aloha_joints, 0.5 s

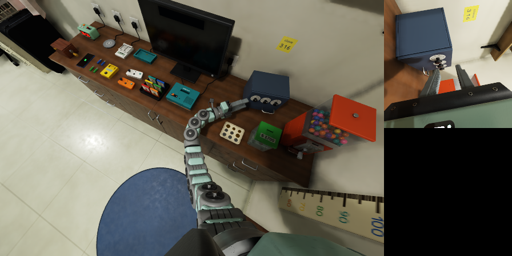R joints 37 6 -6 18 -106 -26 -3, 373 -524 142, -37 -92 9, 8 6 99, 40. Torso joints 274. Base. Camera 263 -36 776, 28 -23 -93, -64 -76 0
[0.651, 0.105, -0.100, 0.316, -1.846, -0.454, -0.053, 0.36, 0.274, 0.000, 0.000, 0.000]

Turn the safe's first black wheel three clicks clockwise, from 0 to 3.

[0.658, 0.104, -0.108, 0.324, -1.855, -0.450, -0.080, 0.36, 0.239, 0.000, 0.000, 0.000]
